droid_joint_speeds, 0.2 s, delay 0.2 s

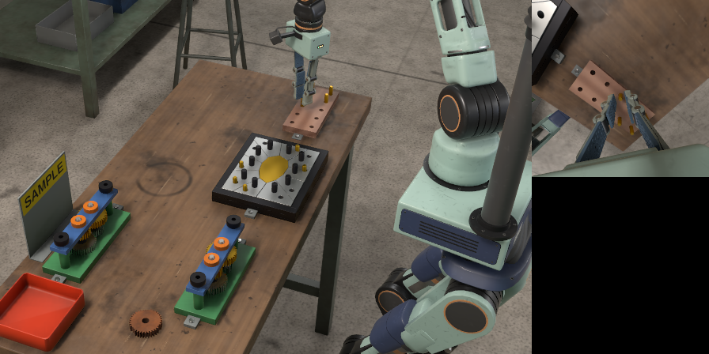R joints 41 32 24 106 -17 46 -72, 475 -173 53, 0 0 -100, 91 -42 0, 21. Torso joints 347. Base. Camera -248 1374 1126, 37 -70 -62, -87 -49 3

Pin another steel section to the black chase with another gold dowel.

[0.00, 0.00, 0.00, 0.01, 0.00, 0.00, 0.00, 0.85, 0.000, 0.000, 0.000, 0.00]
